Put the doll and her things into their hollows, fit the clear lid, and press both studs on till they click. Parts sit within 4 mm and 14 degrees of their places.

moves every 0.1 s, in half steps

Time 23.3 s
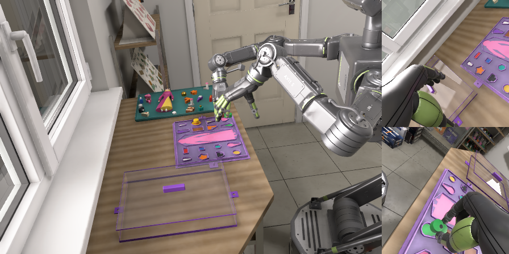C529 R521675575500600500507500400006t515532624i516559626m507545562r490543556l478542550e584626631 L524633491500600500598500478096t515512623i521394624m504394625r487393622l472396602e580614422

R504536501
R501518503
R502506501
hold
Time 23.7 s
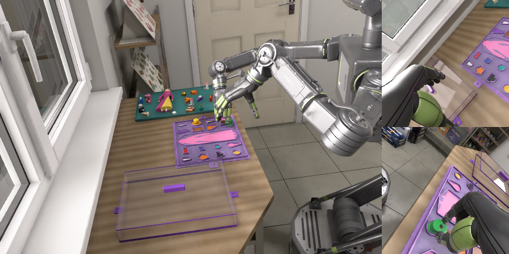C529 R521681575500600500508500400006t515532624i516559626m507545562r490543556l478542550e584629630 L524633491500600500598500478096t515512623i521394624m504394625r487393622l472396602e580614422

hold
hold
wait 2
R501500503500502500500
R501504503500504500500
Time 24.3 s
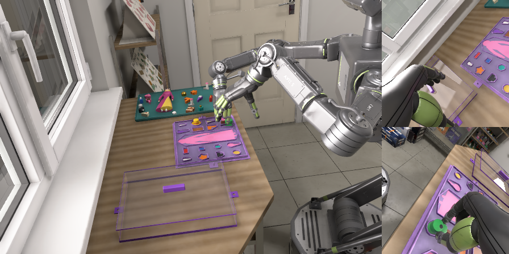C529 R521681575500600500507500400006t515532624i516559626m507545562r490543556l478542550e584629631 L524633491500600500598500478096t515512623i521394624m504394625r487393622l472396602e580614422

R502508501
R502508501500502500500
R502508501
R502506501t501509497i501491497
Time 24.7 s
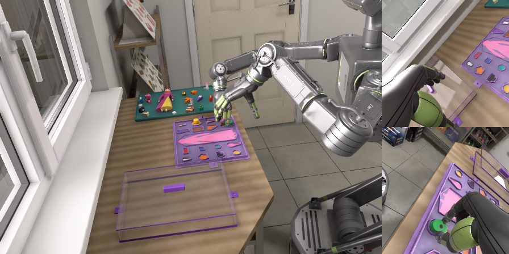C529 R521684575500600500505500400006t515532624i516559626m507545562r490543556l478542550e584630631 L524633491500600500598500478096t515512623i521394624m504394625r487393622l472396602e580614422

Rt500503499i500497499
Rt500499500i500501500
Rt500497500i500503500
Rt500495500i499505500
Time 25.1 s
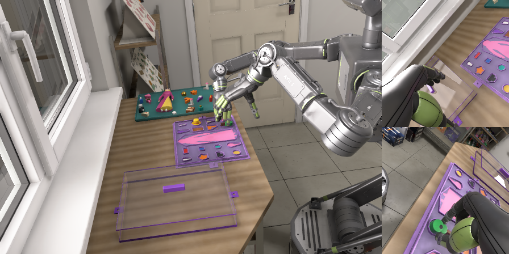C529 R521684575500600500505500400009t515529624i516561626m507545562r490543556l478542550e584631631 L524633491500600500598500478096t515512623i521394624m504394625r487393622l472396602e580614422

Rt500494500i499508500m500499505r500498504l500499504
Rt500498500m500499504l500499503
Ri500503500m499499507r500498507l501498505
Rm499500503r500500504l501499502
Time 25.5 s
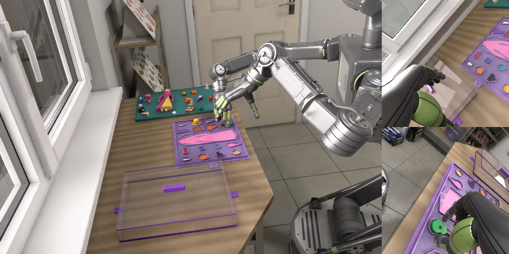C529 R521684575500600500505500400015t515526624i515568626m506544568r490541561l478540555e584631631 L524633491500600500598500478096t515512623i521394624m504394625r487393622l472396602e580614422

R502484501i500499500m500498505r500500504l500500502
R501468503m500499504r500500502l500500502
R497446509499506502500r500500502
R490434522499514502500m500500502r500500502
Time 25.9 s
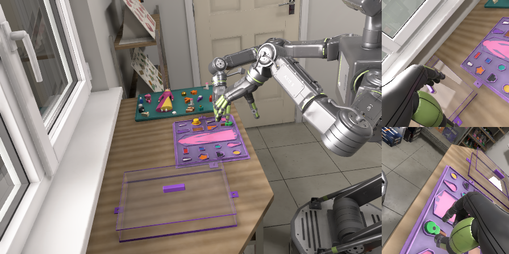C529 R520674577499600500500500400014t515526624i515568626m506542573r490541565l478540557e585626633 L524633491500600500598500478096t515512623i521394624m504394625r487393622l472396602e580614422

R473448550500532500500m500501502l500500502e510466520
R455474576498550499500t500497500i500502500r500499501
R445490589498560499500
R444498591500562500500l501500501
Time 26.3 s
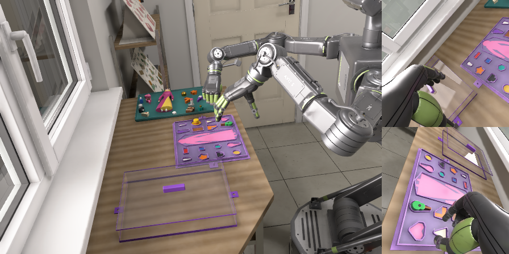C529 R510671592500600499466499406018t515524624i515569626m506543574r490540566l478540559e587623637 L524633491500600500598500478096t515512623i521394624m504394625r487393622l472396602e580614422

R444498591500562500500
R447498590499562502500
R451498583501558503500e503490505 Le500500500
R455500576501552503500e497486497
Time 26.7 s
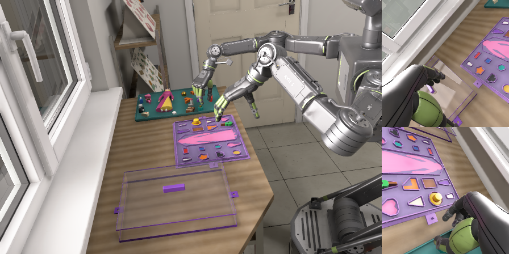C529 R497671613499600499425498434018t515523624i515570626m506543574r490540566l479540560e589621639 L524633491500600500598500478096t515512623i521394624m504394625r487393622l472396602e580613422

R462504561502542501500e493496489
R472512545502532501500
R485518527500518500500
R496516511499508502500
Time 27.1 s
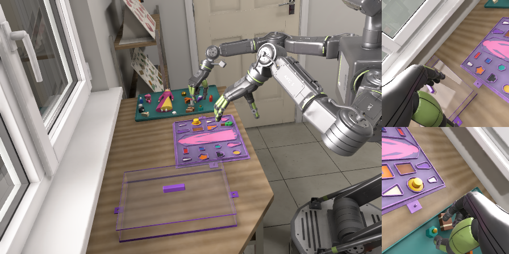C529 R493674620499600499416499447018t515523624i515570626m506543574r490540566l479540560e587623637 L524633491500600500598500478096t515512623i521394624m504394625r487393622l472396602e580613422

R501508503501502503500
hold
R502498501
hold
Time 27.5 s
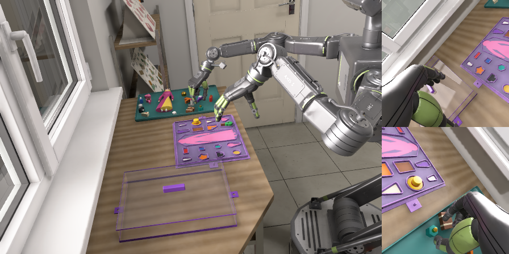C529 R493675620499600499415498447018t515523624i515570626m506543574r490540566l479540560e588623637 L524633491500600500598500478096t515512623i521394624m504394625r487393622l472396602e580613422

hold
R502514501
R504530501
R504538499
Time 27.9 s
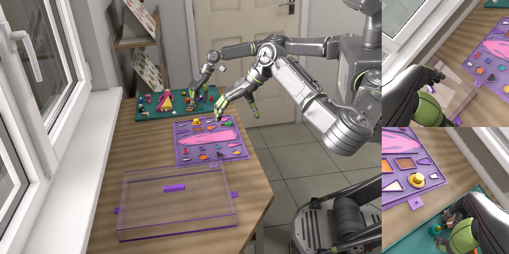C529 R493679620499600499415498447018t515523624i515570626m506543574r490540566l479540560e587625637 L524633491500600500598500478096t515512623i521394624m504394625r487393622l472396602e580613422

R503534499500502500500t500501500i500498500
R502524501t501505499i501494499m500500499l500500499
R502514501t500505500i500494500m499500500l500499500
Ri500495500m500500501
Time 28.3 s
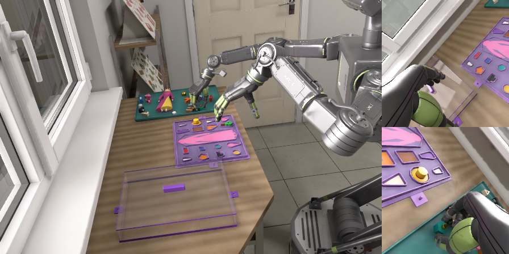C529 R493684620499600499415499448012t515527624i516565626m506543574r490540566l479539559e587628637 L524633491500600500598500478096t515512623i521394624m504394625r487393622l472396602e580613422

Rt500503500i500496500m500500501
R504498501t500503500i500494500
Rt500504500i500494500
Rt500502500i500497499m500500499
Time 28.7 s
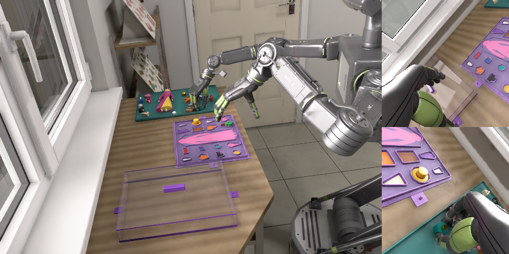C529 R493684620499600499415498448009t515528625i515561626m506543574r490540566l479539560e587628637 L524633491500600500598500478096t515512623i521394624m504394625r487393622l472396602e580613422

Rt500507498i501493497m500500497r500501498l500501498
Rt501512497i502490496r500500497l501500497
R502498501m500500497r500500497l501501497
R502486501t501513497i502489497m500500497r500500497l501501497
